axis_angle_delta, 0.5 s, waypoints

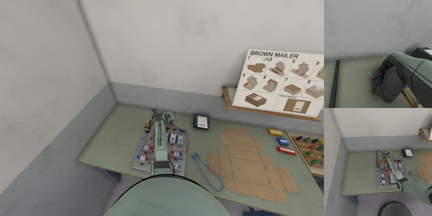R 768 56 -2, 25 24 -94, 68 -73 0, 0, tips 22 40 129, 26 66 131, 8 52 84, -14 48 75. Base. Head 7 46. Camera 110 9 835, 69 8 -72, 11 -99 0

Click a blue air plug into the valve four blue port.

position: 0.6 -0.3 1.7; gripper: 0.0; thumb: 0.1 0.9 -0.3; index: 0.1 -0.7 -0.4; middle: 0.0 0.0 -0.7; ring: 0.0 0.1 -0.5
base: 0.1 0.0 0.0
